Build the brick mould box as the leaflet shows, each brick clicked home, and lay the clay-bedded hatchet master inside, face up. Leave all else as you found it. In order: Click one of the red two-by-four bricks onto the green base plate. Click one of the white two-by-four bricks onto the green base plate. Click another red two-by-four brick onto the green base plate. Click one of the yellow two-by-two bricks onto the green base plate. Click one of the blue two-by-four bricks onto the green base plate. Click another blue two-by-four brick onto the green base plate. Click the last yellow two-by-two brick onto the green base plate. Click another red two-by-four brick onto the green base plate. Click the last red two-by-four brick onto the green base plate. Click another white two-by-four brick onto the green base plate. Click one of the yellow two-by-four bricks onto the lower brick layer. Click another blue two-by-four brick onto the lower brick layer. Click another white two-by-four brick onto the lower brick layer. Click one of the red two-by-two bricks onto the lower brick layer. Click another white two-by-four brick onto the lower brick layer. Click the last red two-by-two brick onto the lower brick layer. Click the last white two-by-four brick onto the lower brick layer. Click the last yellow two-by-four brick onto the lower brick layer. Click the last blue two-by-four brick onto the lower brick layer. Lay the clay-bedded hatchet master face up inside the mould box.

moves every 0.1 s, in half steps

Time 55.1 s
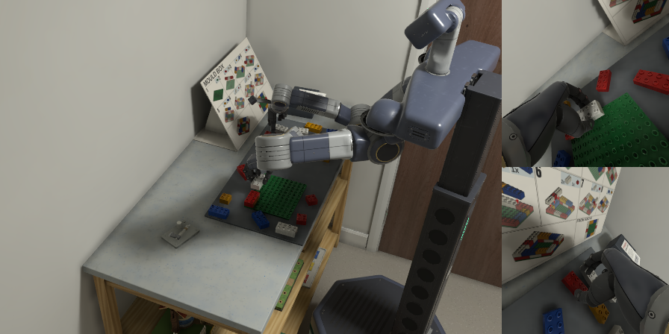C538 R530804701500600500502500600039t515519625i524574626m507574625r490540566l479539560e606772669 L516804621500600500593500462026t514473624i523432625m507432625r489457556l478459551e523717543

R503502501500534500500 Li499515495
R503502501500534500500
R502502499500528500500
R502504499500518500500
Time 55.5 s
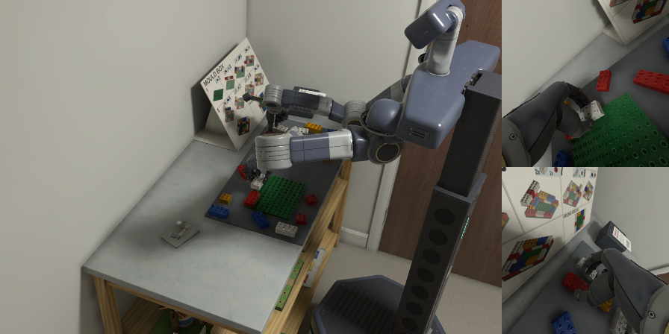C538 R529804701500600500526500596039t515519625i524574626m507574625r490540566l479539560e600767667 L516804621500600500593500462025t514473624i524433625m507432625r489457556l478459551e523717543

R504508499500510500500
R506510501
R503510501
R503506501
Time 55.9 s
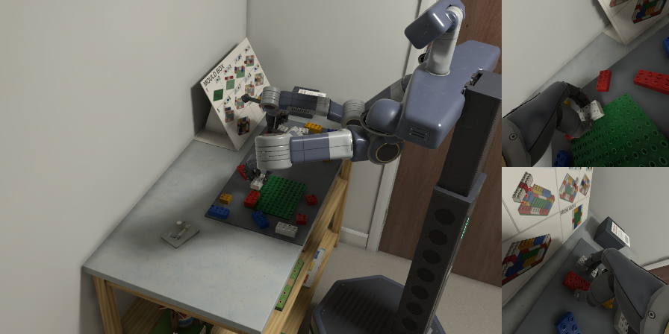C538 R530807701500600500531500595039t515519625i524574626m507574625r490540566l479539560e599767666 L516804621500600500593500462025t514473624i524433625m507432625r489457556l478459551e523717543

R503502501
R503502501
Lt504472490i498514496
hold
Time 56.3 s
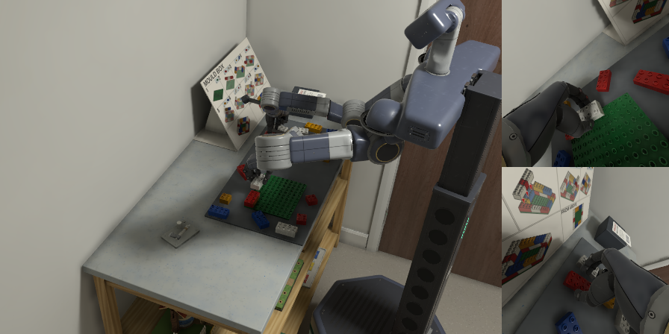C538 R530807701500600500531500595039t515519625i524574626m507574625r490540566l479539560e599767666 L516804621500600500593500462025t514473624i524433625m507432625r489457556l478459551e523717543

R503498501
hold
hold
L507500503498496501500
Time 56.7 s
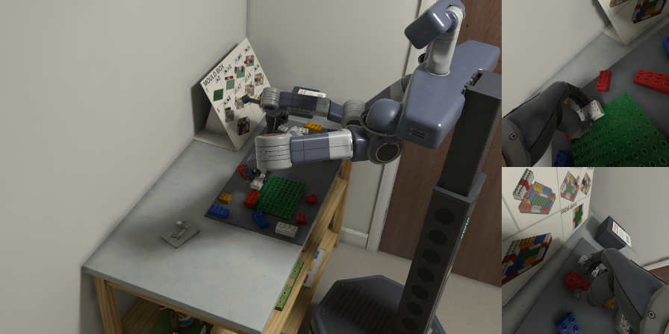C538 R530807701500600500531500595039t515519625i524574626m507574625r490540566l479539560e599767666 L516804621500600500593500463025t515473624i524432625m507432625r489457556l478459551e523717543

L511502505497492502500e494506523
L508504504e496502522
L504508502
L503512501
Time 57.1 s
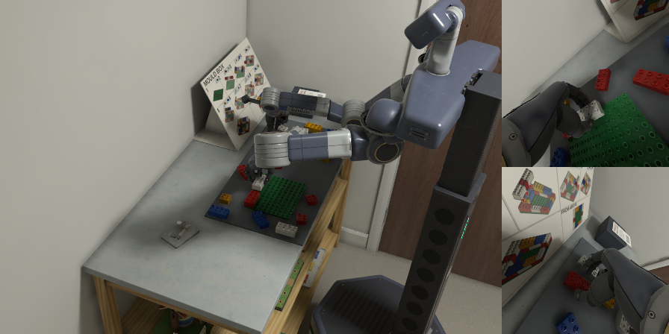C538 R530807701500600500531500595039t515519625i524574626m507574625r490540566l479539560e599767666 L517805621499600499594501466025t515473624i524432625m507432625r489457556l478459551e522718546

L502516499
L501518497
L501516497
L502510496
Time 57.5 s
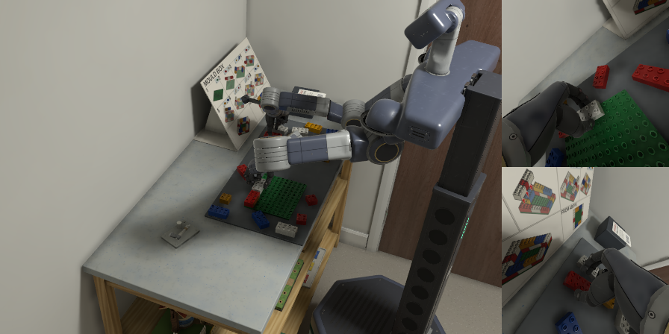C538 R530807701500600500531500595039t515519625i524574626m507574625r490540566l479539560e599767666 L517809621499600499594500466025t515473624i524432625m507432625r489457556l478459551e522721546

L502506499
L498502501
L496500501
L503500498
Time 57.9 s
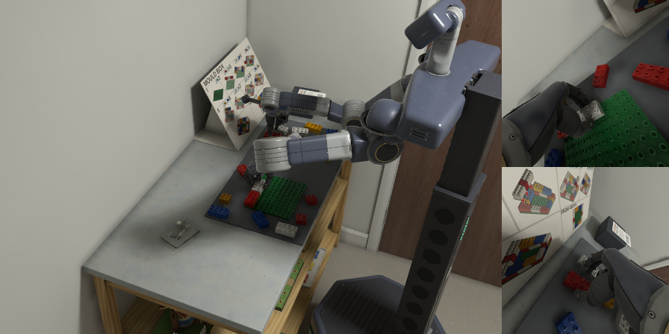C538 R530807701500600500531500595039t515519625i524574626m507574625r490540566l479539560e599767666 L516810621499600499594500466026t515473624i524433625m507432625r489457556l478459551e522721546

L511500495
L509502499
L499504503
hold
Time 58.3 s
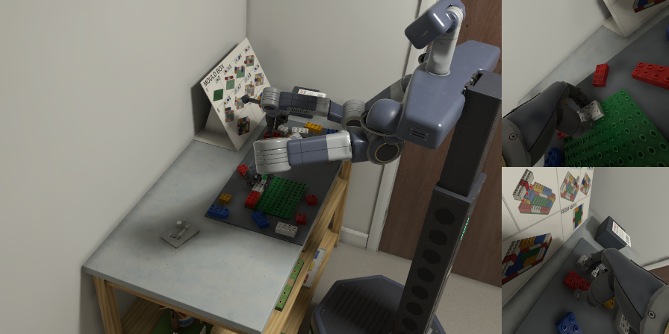C538 R530807701500600500531500595039t515519625i524574626m507574625r490540566l479539560e599767666 L517810621499600499594501466026t514474624i524433625m507433625r489457556l478459551e522722546

L499502503t505471490
hold
hold
L501508502
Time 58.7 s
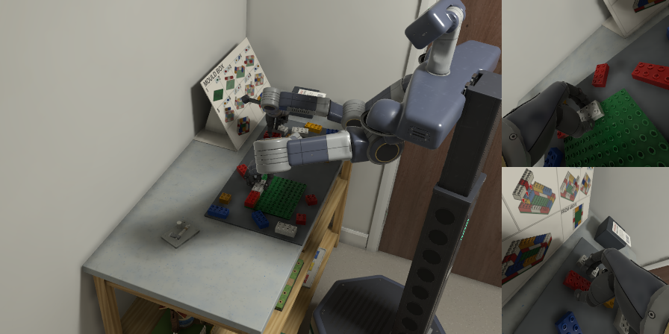C538 R530807701500600500531500595039t515519625i524574626m507574625r490540566l479539560e599767666 L517810621499600499594501466026t515474624i524433625m507433625r489457556l478459551e522722546

L503514501e499508506
L503518501e498508508
L502520499
L502518499
Lt504469489i498512497m499514495
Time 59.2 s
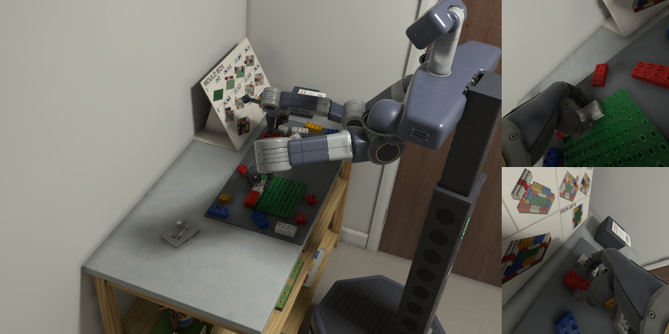C538 R530807701500600500531500595039t515519625i524574626m507574625r490540566l479539560e599767666 L517811621498600499594501466025t514474624i523433625m507433625r489457556l478459551e522722546

hold
hold
L503506498t502484496i500506499m499507498
L503496498t501500500i501500500m500501500
L502496499t500502500i500499500m500499500
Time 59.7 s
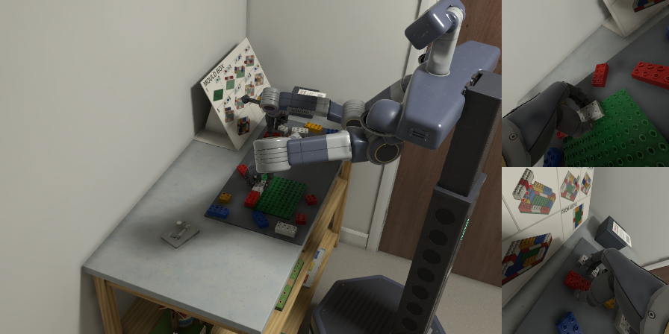C538 R529807701500600500531500595039t515519625i524574626m507574625r490540566l479539560e599767666 L517810621499600499594500466028t514475625i524432625m507432625r489457556l478459551e522722546

L503492501t500503500i500498500m500498500
L504476499502502499500t500503500i499496500m500497500
Re498496501 L502462499503506498500t500505500i500495500m500495500r500501502l500500501e503468486
L502472499r500500504l500501504
